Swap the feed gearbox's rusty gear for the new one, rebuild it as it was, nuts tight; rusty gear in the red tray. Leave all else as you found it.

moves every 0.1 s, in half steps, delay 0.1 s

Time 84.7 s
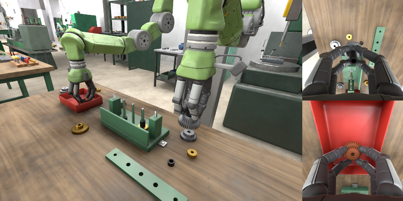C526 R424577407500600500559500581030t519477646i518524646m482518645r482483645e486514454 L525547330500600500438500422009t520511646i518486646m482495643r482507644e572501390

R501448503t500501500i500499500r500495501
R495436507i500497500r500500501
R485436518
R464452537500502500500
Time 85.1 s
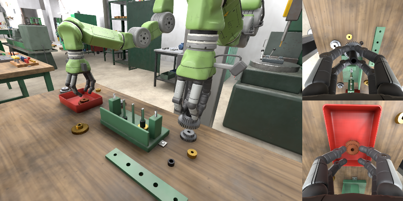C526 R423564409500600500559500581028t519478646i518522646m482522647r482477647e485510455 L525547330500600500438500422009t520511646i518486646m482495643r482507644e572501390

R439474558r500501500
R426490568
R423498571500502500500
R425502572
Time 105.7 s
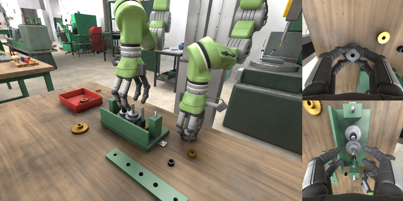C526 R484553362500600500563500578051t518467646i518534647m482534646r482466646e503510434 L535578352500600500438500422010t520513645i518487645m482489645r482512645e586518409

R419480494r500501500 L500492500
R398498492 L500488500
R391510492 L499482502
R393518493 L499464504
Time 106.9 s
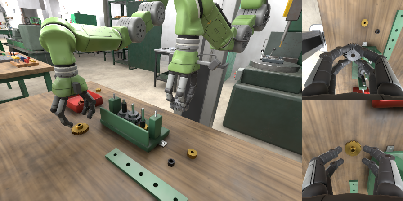C526 R438572358500600501563499578050t518467646i518533647m482533647r482467646e480503423 L519548353500600500438500422008t520512645i518488645m482489645r482512645e575505402

L406486511
L406496511
L412504511
L441512507
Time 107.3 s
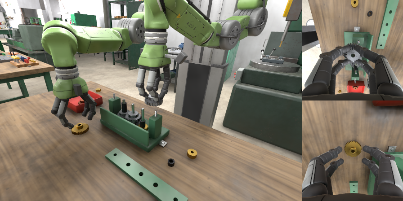C526 R438572358500600500563500578050t518467646i518533647m482533647r482467646e480503423 L498547355501600500438501422008t520512645i518488645m482489645r482512645e561503396

L471518504
L492514503
R504498501
hold
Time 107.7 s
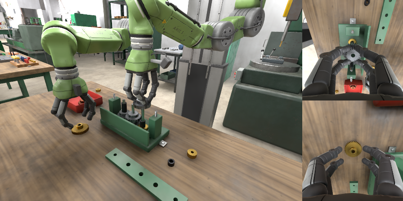C526 R438572358500600500563500578050t518467646i518533647m482533647r482467646e480503423 L494550355500600500438500422008t520512645i518488645m482489645r482512645e558505395

L502496501
R501502503500498500500 L500500500
R500522504 L500512500
R500540504 L502528501
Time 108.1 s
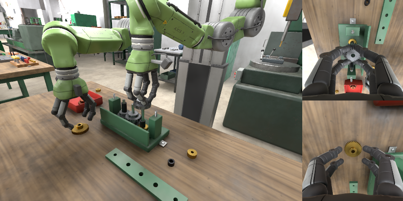C526 R438574358500600500562500578050t518467646i518533647m482533647r482467646e480503423 L494552355500600500438500422008t520512645i518488645m482489645r482512645e558505395

R503540503 L504546501
R504528501 L504558501500502500500
R502516501 L506570502i500519492m500518491
L507574505
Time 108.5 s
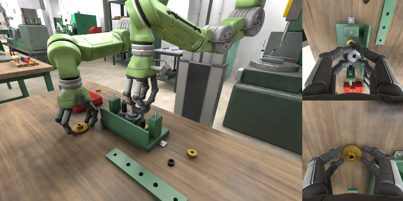C526 R439580359500600500562500578050t518467646i518533647m482533647r482467646e479503422 L494555355498600498437497422004t521513645i518493638m482495640r482515646e558508395

L507574503i500514498m500513496
L492504493501500498500
hold
hold
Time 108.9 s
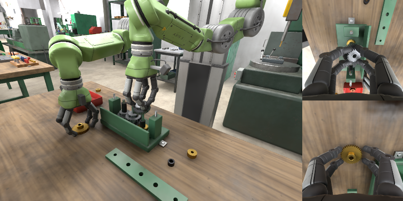C526 R438581358500600500562500578051t518467646i518534647m482534647r482468646e479503422 L492554354499600498437497422005t521513645i518492642m482493642r482515646e557507395

Li500517494m500515493
Ri500498500r500498501
Ri500498500m500498500 L509504505
L507496505
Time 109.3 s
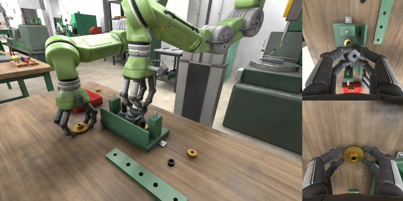C526 R438581358500600500562500578050t518467646i518533647m482533647r482467647e479504422 L492555353498600497437497422005t521513645i518492642m482494642r482515646e557507395

L507488505502500501500
L507478505504500500500
L509474505
L512482509503500499500
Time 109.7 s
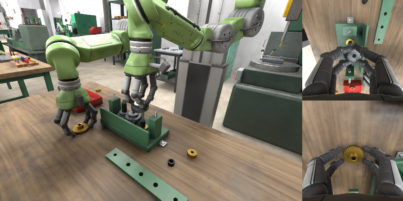C526 R438581358500600500562500578050t518467646i518533647m482533647r482467647e480504422 L493551354499600500437499422005t521513645i518492643m482493643r482515646e558506395

L515490510
L512494507
Ri500501500 L507496505
Rr500499500
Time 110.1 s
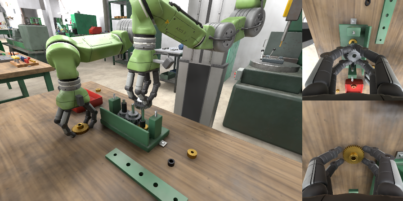C526 R438581358500600500562500578049t518467646i518533647m482532647r482467647e480504422 L495550356499600500437500422005t521513645i518492643m482493643r482515646e559505396

hold
Rm500501500
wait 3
L504498500
hold
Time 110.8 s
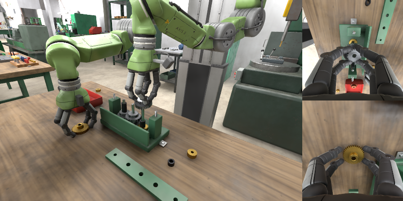C526 R438581358500600500562500578050t518467646i518533646m482533646r482467646e480504422 L495550356499600500437500422005t521513645i518492643m482493643r482515646e560505396

Rr500499501
hold
hold
L519484501
L539472498
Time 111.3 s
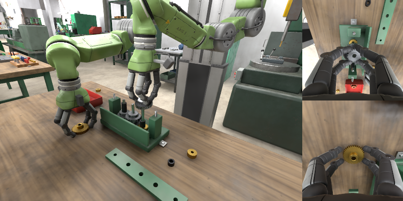C526 R438581358500600500562500578050t518467646i518534647m482533647r482468647e480504422 L497549355499600500437500422005t521513645i518492643m482493643r482515646e561505396

Ri500499500 L568478496
Rr500498500 L594492496
L605506496
Rr500498500 L600518496499498497500
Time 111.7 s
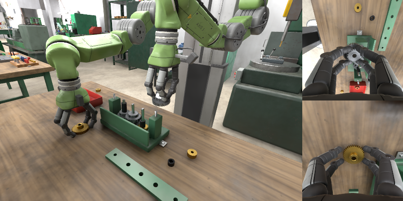C526 R438581358500600500562500578050t518467646i518533646m482533647r482467647e480504422 L515547354498600500437499422005t521513645i518492643m482493643r482515646e573506401

L588538495
L571558495
L551578496
L534590500
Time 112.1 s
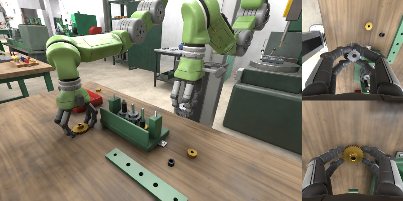C526 R438581358500600500562500578049t518467646i518533646m482533646r482466646e479504422 L531559353499600500438500421005t521513645i518492643m482493643r482515646e583513407

L516588502
Ri500501500 L506578500
Rm500499500 L502554501
L501530503
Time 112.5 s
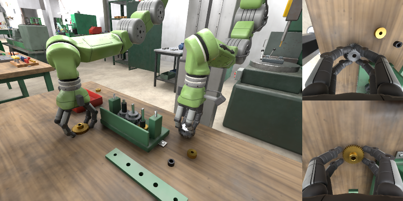C526 R438581358500600500562500578050t518467646i518533646m482533646r482467646e479504422 L533577353500600500438500421005t521513645i518492643m482493643r482515646e585519409

L501512503
hold
Rr500500501
hold
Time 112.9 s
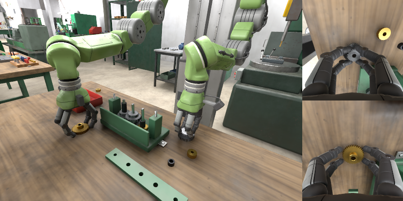C526 R438581358500600500562500578050t518467646i518533646m482533646r482467647e479504422 L533578353500600500438499422005t521512645i518491643m482493643r482515646e586520409

hold
L500500500t498490496i500511496m500509496r500482493
L498500499t498500499i500498501m500497501r500495498
Lt498507501i500490503m500488503r500505500
L498498499t498508501i500489503m500487503r500506501
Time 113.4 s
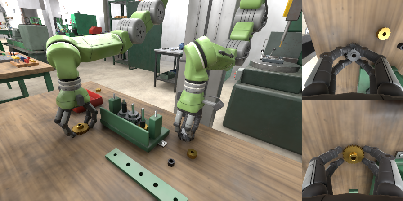C526 R438581358500600500562500578050t518467646i518533646m482533646r482467647e480504422 L533578353500600500438500421012t520515646i518487645m482488645r482515646e585520409

Lt498507501i500490502m500489502r500507501
Lm500494501r500504501
L502500501t500501500i500499500m500499500r500501500
Lt500499500i500501500m500501500
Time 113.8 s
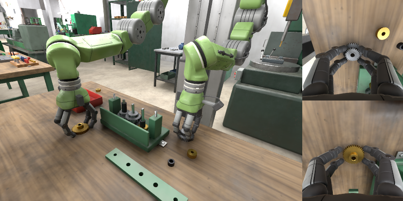C526 R438581358500600500562500578050t518467646i518533646m482533646r482467647e480504422 L532578352500600500438500421027t519521647i518478647m482478647r482521647e585520409

Rr500499500
Li500501500
Lt500498500i500502500m500503500r500497500
Rm500501500 Lt500495500i500505500m500505500r500495500
Ri500499500 Lm500505500r500495500
Lt500495500i500505500m500505500r500495500
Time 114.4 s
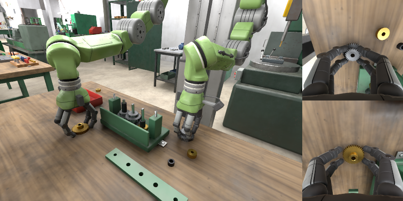C526 R438581358500600500562500578050t518467646i518533646m482533646r482467647e479504422 L532578352500600500438500421018t519517647i518483647m482483647r482517647e585520409

Lt500496500i500505500m500505500r500495500
Lt500497498i500505498m500505498r500495498
Lt500490496i500514494m500515494r500486494
Lt500484492i500523488m500523488r500477488
Lt500483492i500523488m500524488r500476488
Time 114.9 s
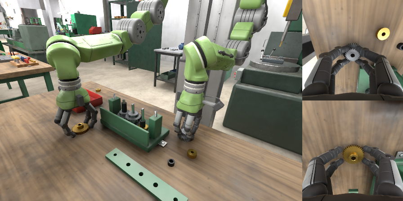C526 R438581358500600500562500578050t518467646i518533646m482533646r482467647e480504422 L532578353500600500438500421011t519513646i518486646m482487646r482513646e585520409

L499496502m500522489
Lt499485493
L500494500i500522490
L502492501
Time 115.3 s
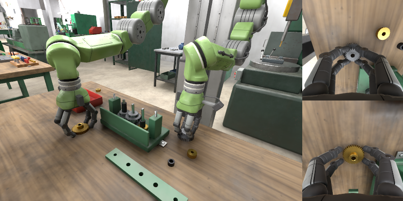C526 R438581358500600500562500578050t518467646i518533646m482533646r482467647e480504422 L532578353500600500438500421009t520512645i518487645m482488645r482513645e585520409

L502488501
L501482503
L499464502
L499444502
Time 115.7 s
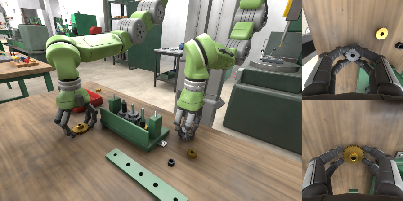C526 R438581358500600500562500578050t518467646i518533646m482533646r482467647e480504422 L532575353500600500438500421009t520512645i518487645m482488645r482513645e585519409

Rr500500501 L493424502
L486412503
L471414504
L457424505
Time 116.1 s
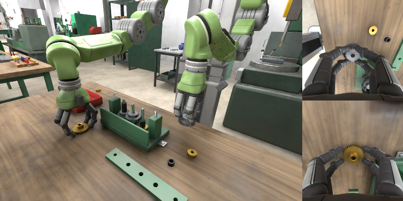C526 R438581358500600500562500578049t518467646i518533646m482533646r482467647e480504422 L530559353500600499438499421009t520512645i518487645m482488645r482513645e582512406

Rr500500499 L440438507
L424456507
L414474507
Ri500501500 L408486509
